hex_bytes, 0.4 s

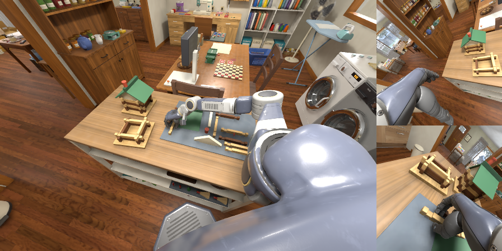R -97 611 480, -6 100 1, -97 -6 23, 22, tips 15 28 124, 23 65 125, 6 66 126, -10 40 66, -22 39 60. L -473 218 160, 0 100 0, 47 0 -88, 96, tips 15 12 123, 21 -106 124, 4 -106 125, -13 -107 122, -28 -104 102. Base. Head -28 51. Camera 645, 0 78 62, 100 0 0

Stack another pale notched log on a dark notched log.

800800800800800800DFF7FE8387FF7FF7C68007FF7BC7FF800800800800800800800800800800800800000800800800800800800800800800800800800800800800800800800800800
